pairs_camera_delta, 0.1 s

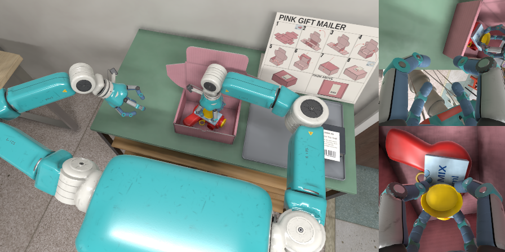R 81 -55 950, 2 44 90, 95 -28 12, 50, tips 0 -31 123, 32 0 123, 0 32 123, -32 0 123. L -186 -75 863, 59 30 75, 49 -87 -4, 47, tips 0 30 123, 30 0 124, 0 -30 123, -31 0 124. Base. Camera 1723, -2 -44 -90

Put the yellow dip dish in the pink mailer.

R: position x=+0 y=+1 z=+1 rotation rx=+0.1 ry=+0.0 rz=+0.0 grip=-15 thumb thumb_x=+0 thumb_y=+11 thumb_z=-3 index index_x=-17 index_y=+0 index_z=-5 middle middle_x=+0 middle_y=-17 middle_z=-5 ring ring_x=+17 ring_y=+0 ring_z=-5 | L: position x=+0 y=+0 z=+0 rotation rx=+0.1 ry=+0.0 rz=+0.0 grip=-1 thumb thumb_x=+0 thumb_y=+0 thumb_z=+1 index index_x=+0 index_y=+0 index_z=+0 middle middle_x=+0 middle_y=+0 middle_z=+0 ring ring_x=+0 ring_y=+0 ring_z=+0 | base forward=+0 left=+0 turn_left=+0.0
